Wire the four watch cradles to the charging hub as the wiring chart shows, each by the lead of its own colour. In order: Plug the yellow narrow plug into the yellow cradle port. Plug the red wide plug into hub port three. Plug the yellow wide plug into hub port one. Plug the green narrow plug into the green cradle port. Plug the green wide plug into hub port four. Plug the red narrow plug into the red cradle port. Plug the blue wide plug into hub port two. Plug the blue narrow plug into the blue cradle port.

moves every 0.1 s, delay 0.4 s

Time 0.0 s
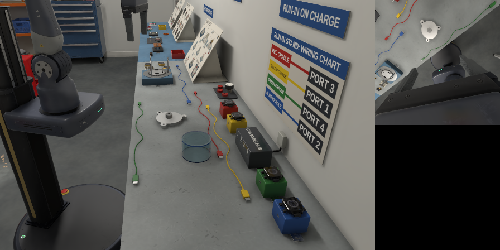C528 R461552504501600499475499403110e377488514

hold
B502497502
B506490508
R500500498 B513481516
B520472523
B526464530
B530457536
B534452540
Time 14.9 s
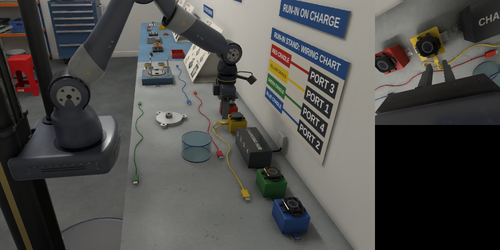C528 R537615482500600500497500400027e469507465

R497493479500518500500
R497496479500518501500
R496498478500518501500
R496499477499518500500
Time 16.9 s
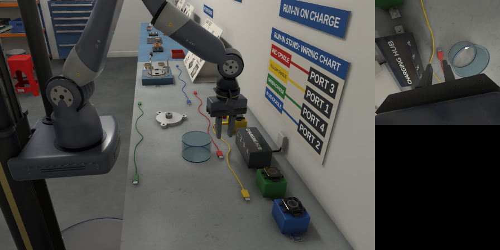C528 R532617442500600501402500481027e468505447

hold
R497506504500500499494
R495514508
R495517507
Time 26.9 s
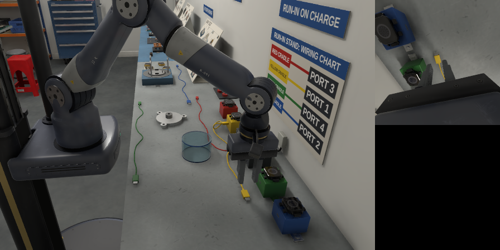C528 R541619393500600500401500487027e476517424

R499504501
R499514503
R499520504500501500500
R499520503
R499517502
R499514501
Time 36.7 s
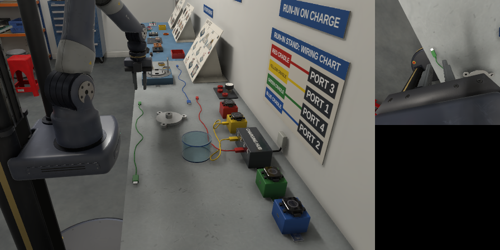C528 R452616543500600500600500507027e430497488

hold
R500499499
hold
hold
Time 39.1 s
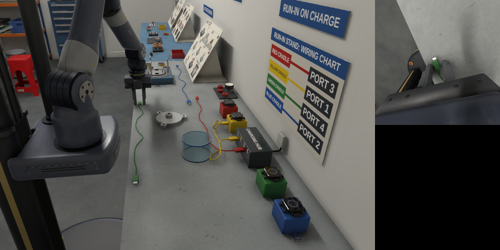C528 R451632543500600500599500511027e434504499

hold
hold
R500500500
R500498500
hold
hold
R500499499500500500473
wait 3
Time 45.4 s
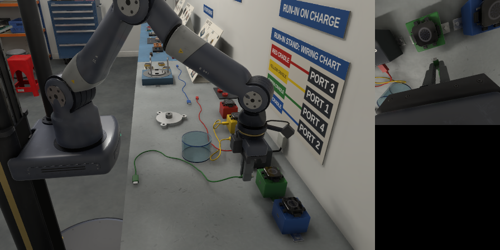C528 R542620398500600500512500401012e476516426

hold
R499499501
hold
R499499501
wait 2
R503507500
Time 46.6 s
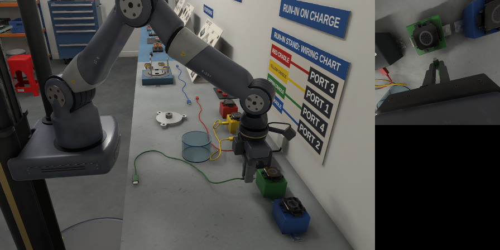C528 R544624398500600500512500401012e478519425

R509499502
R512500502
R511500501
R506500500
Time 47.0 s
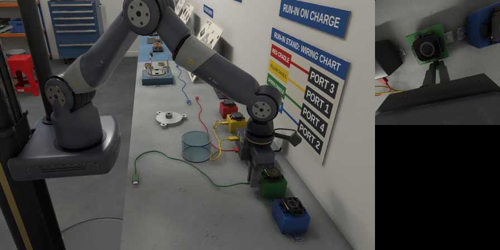C528 R547626399499600500512500401012e481522425

R503500500
R499500499
R498500499
hold
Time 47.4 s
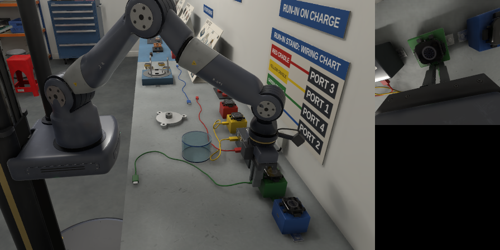C528 R548626399498600500512500401012e482524425

hold
R498499500500500500515
hold
R499499500
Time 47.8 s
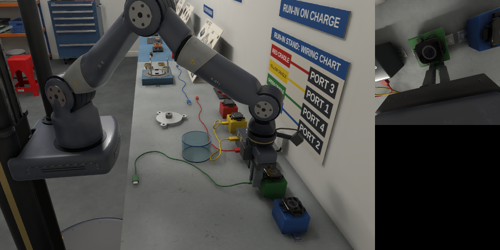C528 R548626399500600500512500401012e481522425

hold
R499493500500501500500
R498482500500502500500
R493472501500506500500
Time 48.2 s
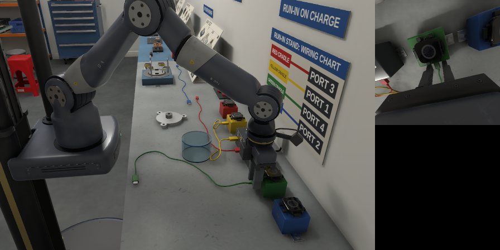C528 R548626399500600500512500401027e481522425

R485466502500511500500
R477467503500515500500
R471474504500517501500
R467484505500518501500
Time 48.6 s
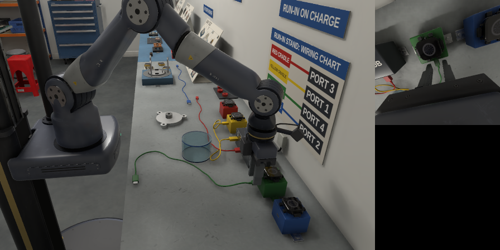C528 R547619399500600500507500400027e478519426

R465491505500518500500
R463495505500518500500
R461498505500518501500
R461499505500518501500
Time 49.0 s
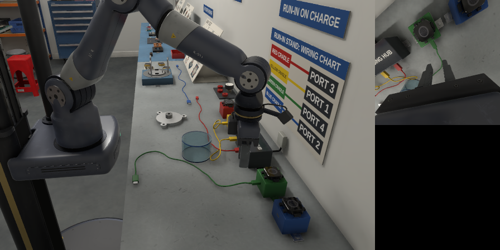C528 R535608401500600500483500401027e468508430

R461499505500518500500
R461499505500518500500
R462500505500518501500
R461500505500518501500
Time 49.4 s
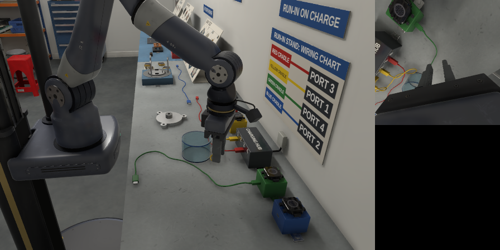C528 R519607403500600500457500410027e456500432

R462499505500518500500
R462499505500518500500
R462500505500518501500
R462501505500518501500
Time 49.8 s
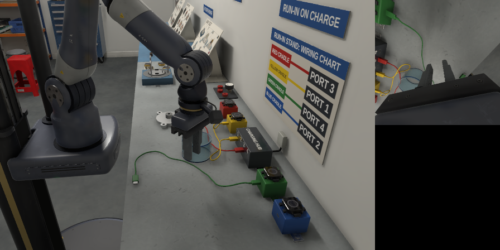C528 R502607405500600500434500425027e445495436

R463501505500518500500
R465505505500518500500
R468510504500518501500
R472516503500518501500
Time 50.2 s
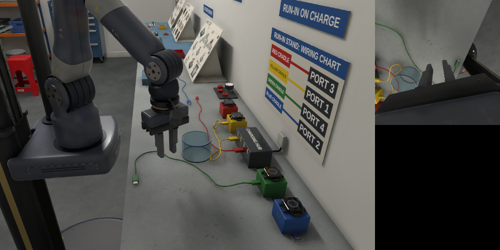C528 R486607407500600500416500446027e434491440

R477521503500517500500
R483521503500515500500
R489518502500511501500
R493512501500506501500
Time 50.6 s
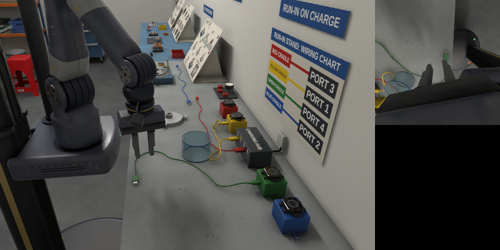C528 R472612409500600500404500471027e428490443

hold
R499501500500501500500
hold
hold
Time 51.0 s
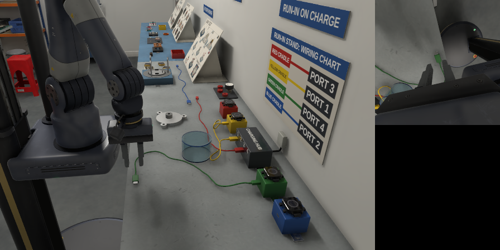C528 R467619410500600500401500487027e430490440

hold
hold
R501500499
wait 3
R500509502500498500500
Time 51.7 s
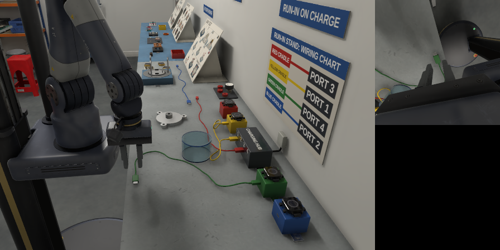C528 R466620410500600500401500488027e431491439

R500519503
R500522503500498500500
R500519502
R499516501500499500500
R499513501
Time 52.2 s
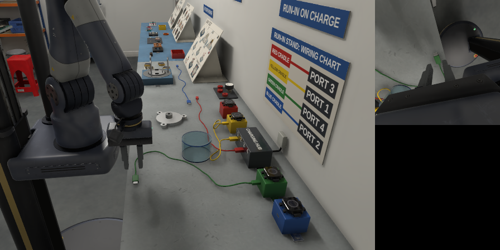C528 R466621410500600500401500487027e432491438

R500507500
R500502500
hold
R500500500499500499473
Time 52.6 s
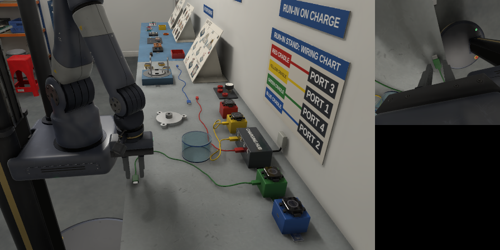C528 R466630411500600500401500485027e440494432

R500500500
R500500500500500500500
hold
hold
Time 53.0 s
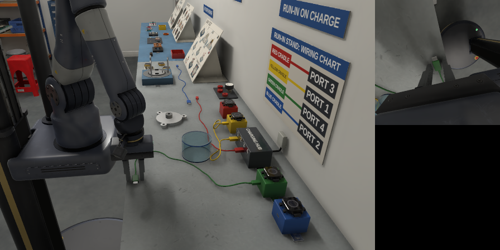C528 R466632411500600500401500485027e442495430

hold
R500487500500497500500
R502474500500493500500
R508466499500488500500
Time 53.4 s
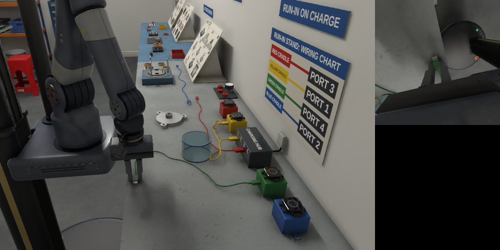C528 R466632411500600500401500485016e442495430

R514463499500484500500
R519465498501482500500
R521469498501481500500
R525475500500481500500
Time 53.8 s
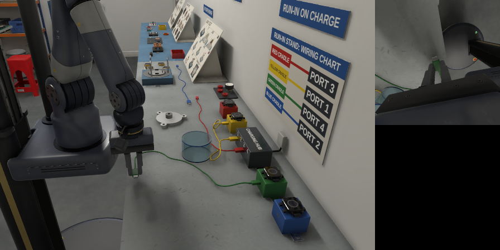C528 R468623411500600500403500475016e434492437

R528482502500481500500
R532489503500481500500
R535494504500481500500
R537498505501481500500
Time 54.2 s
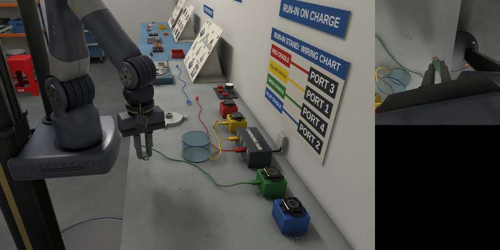C528 R475610410500600500412500452016e429490443

R539501506501481499500
R539503507500481499500
R539503507500481499500
R538505508500481500500
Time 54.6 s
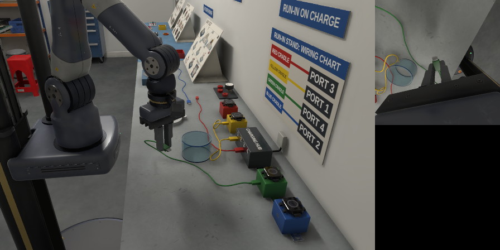C528 R492606412499600500432499427016e436491441

R537507509500481500500
R535509510500482499500
R535511512500481499500
R534513514500481499500
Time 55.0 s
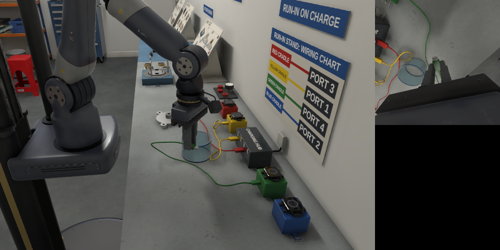C528 R509607415499600500456500410016e448495439

R532514515501482500500
R530515515501482500500
R528515515500483499500
R522512512500487499500
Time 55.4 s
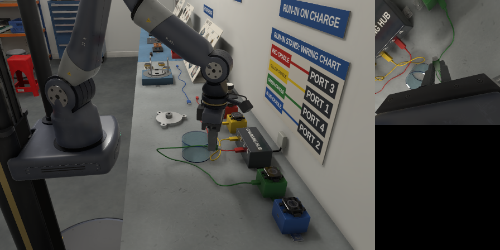C528 R523611420500600499480499402016e458500439

R514508508500491499500
R506503503500495499500
R501500501
hold
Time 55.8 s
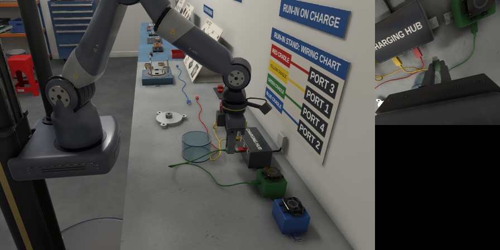C528 R537618427500600500507500400016e471508440

hold
hold
hold
hold
R498499499
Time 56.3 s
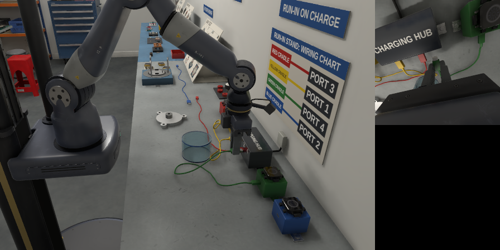C528 R539619428500600500512500401016e473509441

hold
R499499500
hold
R500501500
R502507500
R505513501
R507512502
R507509502
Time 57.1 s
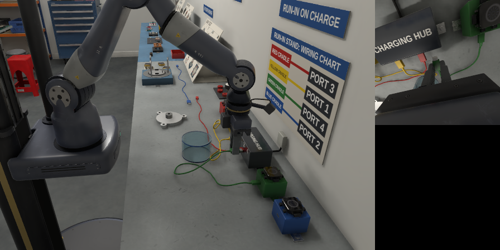C528 R538620428500600500512500401016e473509441

R506504501
R507501500
R507499500
R508499501
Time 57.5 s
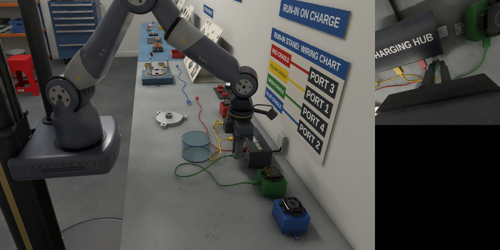C528 R541625428500600500512500401016e477513440

R510499501
R511499501
R510500501
hold
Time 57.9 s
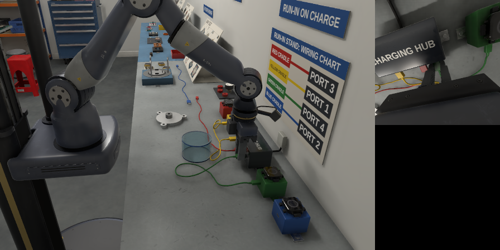C528 R543625429499600500512500401016e478514440

R502499500
R498499499
hold
R498499500
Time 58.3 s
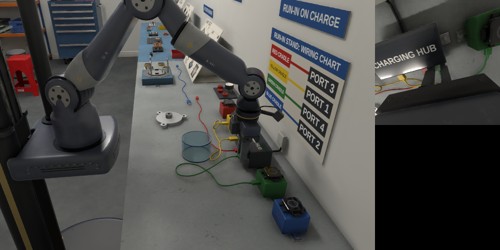C528 R545625429498600500512500401016e480516441

R498499500
hold
R498499500500500501511
hold
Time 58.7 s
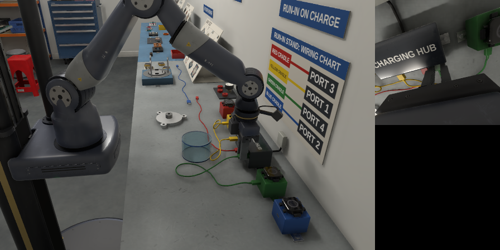C528 R545625429500600500512500401016e479515441

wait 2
R499498500
R498488500
R497476501500498499500
R496466511500494499500
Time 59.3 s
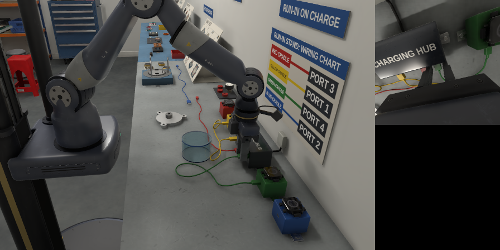C528 R544625429500600500512500401027e479515441

R494464524500489500500
R492472538500486500500
R490482547500485500500
R489491551501484501500
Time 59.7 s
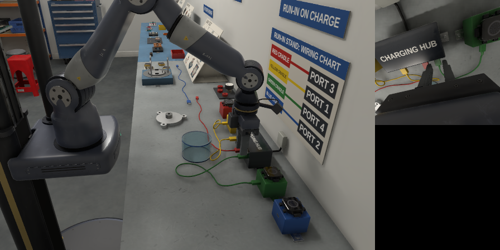C528 R544618429500600500514500401027e476512441

R488496551501484501500
R487499551500484500500
R487500552500484500500
R487500552501484500500
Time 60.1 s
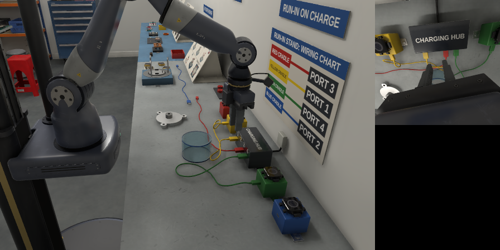C528 R540607450500600500538500407027e468505451

R488499552501485500500
R488499551501485500500
R488499552500484500500
R487499552500484500500
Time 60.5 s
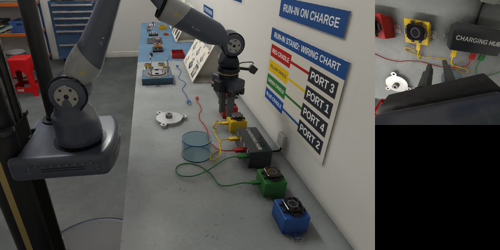C528 R534607473500600499559500419027e464503460

R487500552501484500500
R488500550501485500500
R488499551501485500500
R488499552501484500500
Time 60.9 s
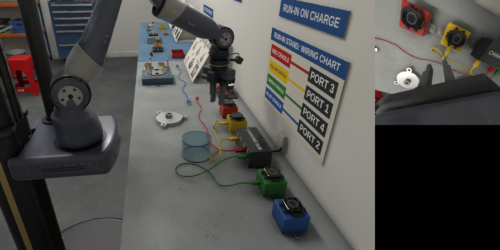C528 R530607493500600499574499433027e463503467

R488500551500484500500
R488500551500484500500
R488500551501485500500
R488502551501484500500
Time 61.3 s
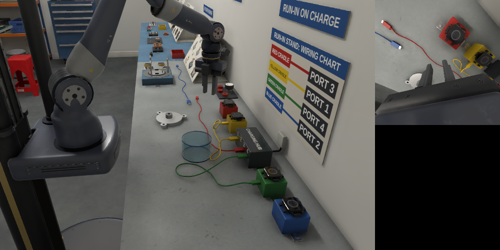C528 R525607516500600500588500452027e462505477

R488507549501483500500
R489516545501483500500
R490524538501484500500
R493525525500488500500
